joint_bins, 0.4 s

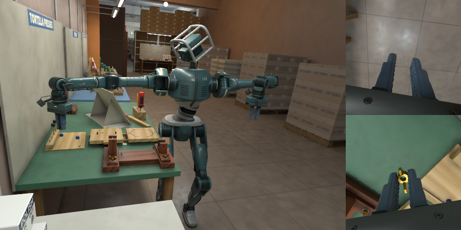R joints 91 71 -86 29 -93 93 -11, 379 -730 979, 1 1 -100, -52 -85 -2, 15. L joints 122 70 -110 121 -75 93 -132, 367 298 1043, -1 -1 -100, 2 100 -1, 23. Torso joints 396. Base. Camera 1473 -431 1387, -93 21 -29, 20 98 8

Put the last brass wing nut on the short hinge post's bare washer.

125 168 125 229 135 126 91 24 128 128 128 128 128 128 128 53 128 128 128 128
